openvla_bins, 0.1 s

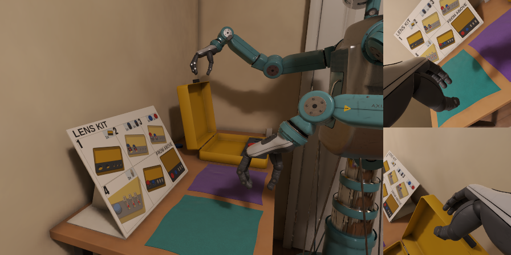R 49 -261 1101, -7 99 -8, -99 -7 -9, 40, tips 15 19 124, 21 75 126, 4 74 126. L 170 139 585, 0 97 24, 96 7 -28, 34, tips 15 -22 125, 21 -72 125, 4 -72 125. Base. Camera 407, 0 -97 -24

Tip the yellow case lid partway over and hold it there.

122 123 131 127 130 128 106 128 128 128 128 128 128 128 128 128 128 128 128 128 128 128 92 128 128 128 128 128 128 128 128 128 128 128 128
